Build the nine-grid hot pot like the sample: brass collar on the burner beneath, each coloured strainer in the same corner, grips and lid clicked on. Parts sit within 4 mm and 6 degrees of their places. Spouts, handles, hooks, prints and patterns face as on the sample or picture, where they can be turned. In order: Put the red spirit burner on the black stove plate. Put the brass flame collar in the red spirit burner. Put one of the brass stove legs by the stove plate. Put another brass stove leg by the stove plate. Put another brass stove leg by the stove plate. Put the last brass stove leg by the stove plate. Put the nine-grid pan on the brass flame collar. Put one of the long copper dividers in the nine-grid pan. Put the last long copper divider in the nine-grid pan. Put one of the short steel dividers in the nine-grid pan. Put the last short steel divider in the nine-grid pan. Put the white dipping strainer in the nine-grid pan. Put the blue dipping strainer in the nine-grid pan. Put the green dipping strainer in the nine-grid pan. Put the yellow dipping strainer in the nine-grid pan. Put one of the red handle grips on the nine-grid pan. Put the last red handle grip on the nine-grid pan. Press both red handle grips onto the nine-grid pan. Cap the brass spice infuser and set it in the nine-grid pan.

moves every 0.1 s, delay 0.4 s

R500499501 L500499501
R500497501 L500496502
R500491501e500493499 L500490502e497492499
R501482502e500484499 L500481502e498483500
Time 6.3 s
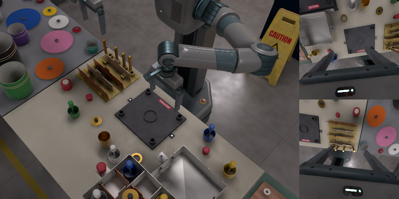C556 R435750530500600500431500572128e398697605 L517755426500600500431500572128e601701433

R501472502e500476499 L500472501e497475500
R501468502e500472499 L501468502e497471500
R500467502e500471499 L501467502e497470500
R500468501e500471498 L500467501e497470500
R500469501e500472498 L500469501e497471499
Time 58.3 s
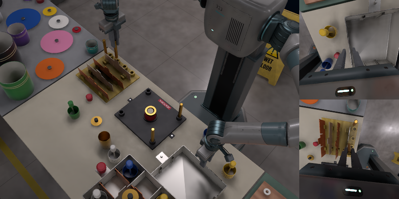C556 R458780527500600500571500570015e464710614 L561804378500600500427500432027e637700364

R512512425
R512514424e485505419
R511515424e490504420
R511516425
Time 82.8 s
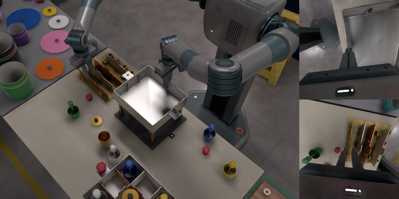C556 R426801495505600505571493570020e448717571 L522788468500600500429500430003e562686401

hold
L501498500499500501518
L501499500500500500500
hold
L501496500
L501489499
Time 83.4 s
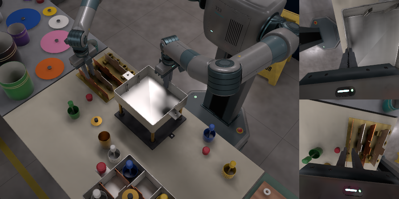C556 R426801495505600505571493570020e448717571 L522788468500600500429499430006e562686401

L501475499
L502460499
L509452493
L522454481
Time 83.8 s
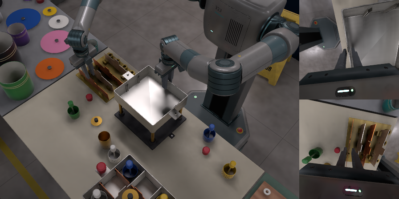C556 R426801495505600505571493570020e448717571 L522787468500600500429500430021e562686401

L535464468e543475472
L545476459500500500529
L550488454
L552498452
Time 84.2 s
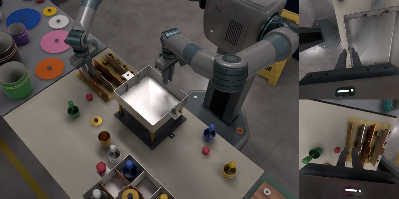C556 R426801495505600505571493570020e448717571 L523776467500600499429499430021e565681400

R502503500 L552507452
R502511500 L551515453e559513463
R503518501 L550522455e558518466
R503522501 L549527456e558522469
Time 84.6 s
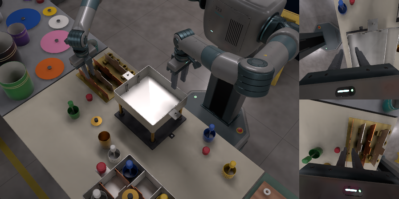C556 R426801494505600505571493570020e448717571 L536769455499600500429499430050e579674390

R502520501 L548532457e558527471
R502515501499501500480 L546535458e559530473
L544537460e556531478
L541537464
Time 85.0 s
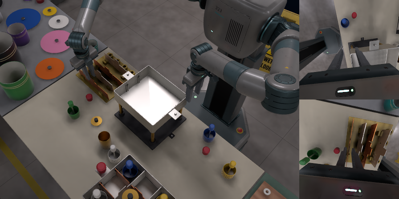C556 R427805495505600505571493570020e448718571 L551773440499600500429499430050e598677378

R501501500500500500500 L534532470
L525525478
L516516485
hold
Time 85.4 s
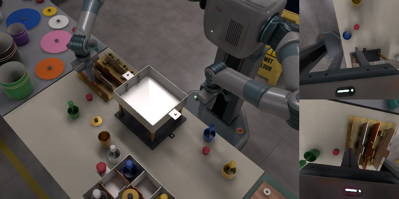C556 R427809495505600505571493570001e449720570 L565784427499600500429499430050e616685369

hold
hold
hold
R501492501
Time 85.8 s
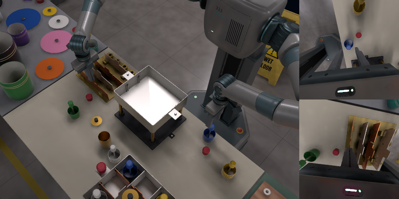C556 R427809495505600505571493570001e449721570 L572792420500600500429500430050e629693366

R502481500
R504462498
R508444496
R513432492500500501500
R518427488
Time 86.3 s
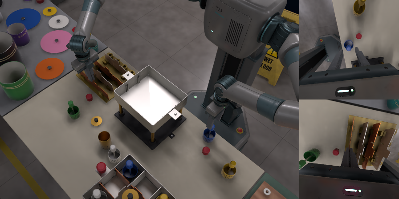C556 R427809495505600505571493570001e449721570 L573793420500600500429500430050e630694366

R522426485e499471492
R524427483500500500500e499469487
R527428481499500500500e499470484
R530430479e500469482
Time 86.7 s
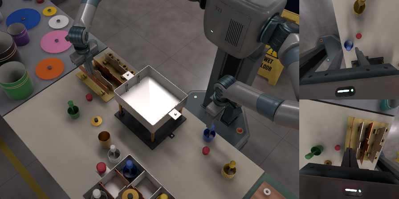C556 R429793493505600505571493570001e448715572 L573792420500600499429499430050e630694366

R535434476
R541440471
R547448466499500501500
R553458462
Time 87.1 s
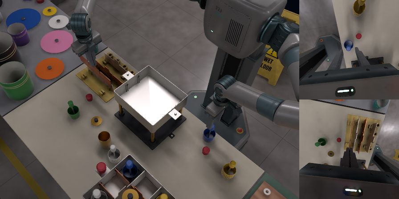C556 R436771488504600504571494570001e448706570 L573792420500600499429499430050e630694366

R557469458499500502500
R560479456e504482452
R562489455499500501500e506485447
R563497454498500501500e507490447
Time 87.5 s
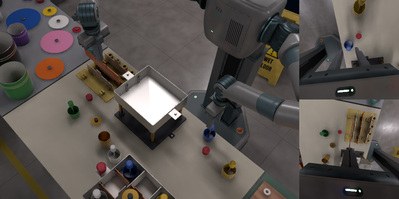C556 R448753479504600503571495570001e448697562 L573792420500600499429499430050e630694366

R563504455e509494444
R562509455498500501500e511497443
R560515456e513501442
R557519458498500501500e514505444
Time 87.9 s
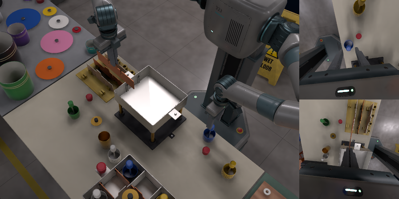C556 R466747465502600503571497570001e449691548 L573792420500600499429499430050e630693366

R548521465e513508452
R538520474e511508463
R524515485
R513508492499500500500
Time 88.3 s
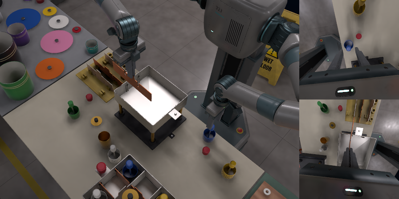C556 R484750451501600501571499570001e453690531 L573793419500600499429499430050e630694366

hold
hold
hold
hold
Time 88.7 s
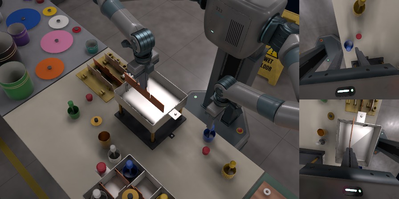C556 R496757442500600500571500570001e456691518 L573793419500600500429499430050e630694366

hold
hold
hold
R500499503
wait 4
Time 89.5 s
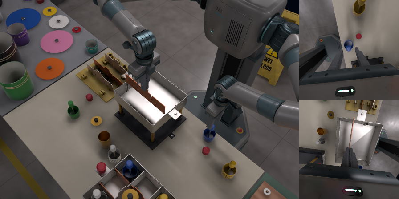C556 R496757442500600500571500570001e457692517 L573792419500600500429499430050e630694366

hold
R501500501
R501503501
R501505501
R501506501
R501507501
R500507502
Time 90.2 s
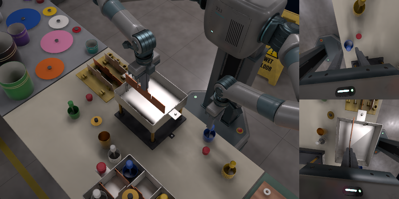C556 R496757442500600500571500570001e457692517 L573792419500600500429499430050e630694366

R500507502
R500506502
R500506501
R500506501
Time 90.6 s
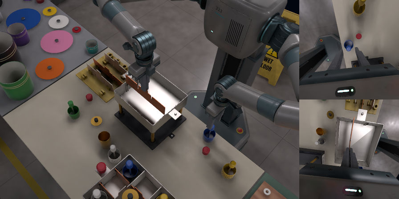C556 R497759442500600500571500570001e456693517 L573792419500600500429499430050e630694366

R501507501
R501507501
R501507502
R500507501
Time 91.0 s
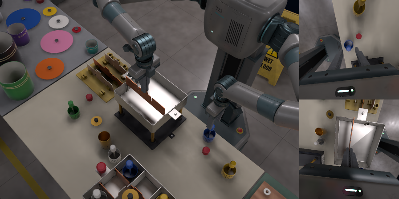C556 R496762442500600500571500570001e456695517 L573792419500600500429499430050e630694366

R500507501
R500507501
R501506501
R501506502
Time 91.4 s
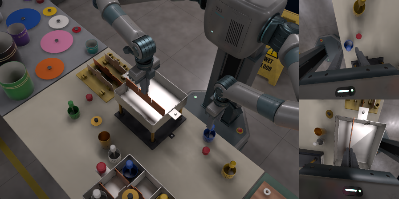C556 R497764442500600500571500570001e456696517 L573792419500600500429499430050e630694366

R501506502
R501506502
R500506501
R500507501
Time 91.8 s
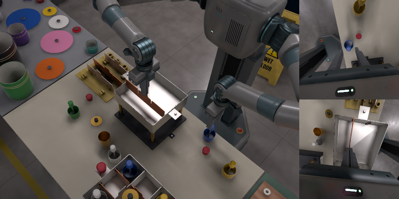C556 R496767442500600500571500570001e456698517 L573792419500600500429499430050e630694366

R500507501
R501507501
R501507501
R501506501
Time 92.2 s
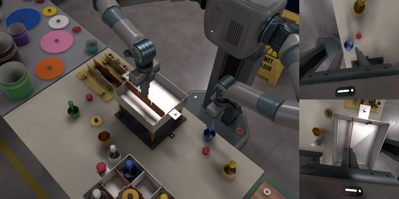C556 R497769442500600500572500570001e456699517 L573792419500600500429499430050e630694366

R501506501
R500506501
R500507502
R500506502
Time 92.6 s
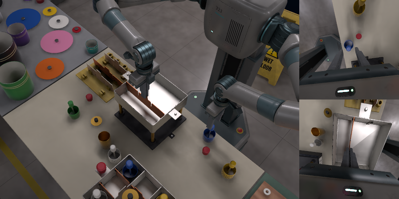C556 R496772442500600500572500570001e455701517 L573792419500600500429499430050e630694366

R501504502
R501502501
hold
hold
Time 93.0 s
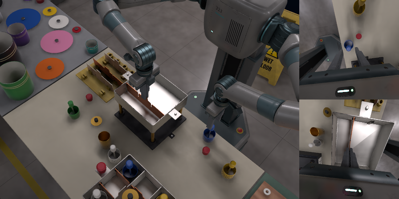C556 R496774442500600500571500570001e455702517 L573792419500600500429499430050e630694366

R500499501
hold
hold
hold
hold
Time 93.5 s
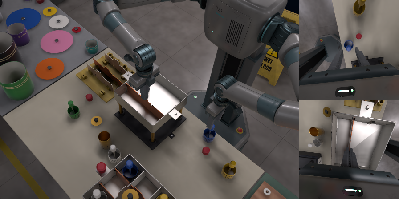C556 R496775442500600500571500570001e455703517 L573792420500600500429499430050e630694366

hold
R501499501500500500515
hold
hold
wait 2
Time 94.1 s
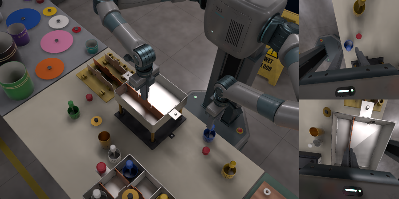C556 R496775442500600500572500570001e455703517 L573792419500600500429499430050e630694366

R500494502
R500485502
R493477511
R483473525501500499500
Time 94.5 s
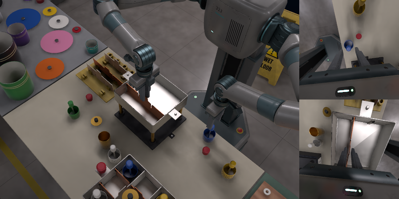C556 R496775442500600500572500570016e455703516 L573792419500600500429499430050e630694366

R471476542
R462482554501500499503
R457491560501500499500
R455498563501500498500e487504570
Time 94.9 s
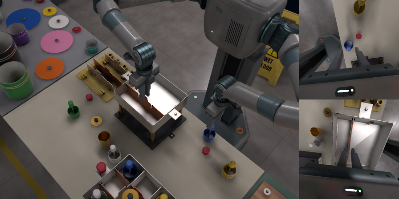C556 R496772443500600500571500570016e455701517 L573793419500600500429499430050e630694366

R455506563502500498500e490508571
R456514562e494510569
R458522561502499499500
R459528559
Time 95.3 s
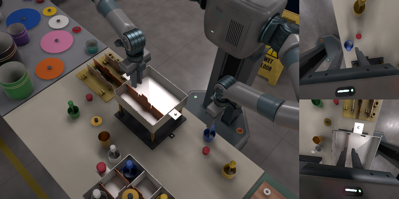C556 R486766456501600501571499570019e450699534 L573792419500600500429499430050e630694366

R460534557502500499500
R461538555
R462542553
R464545551501500500500
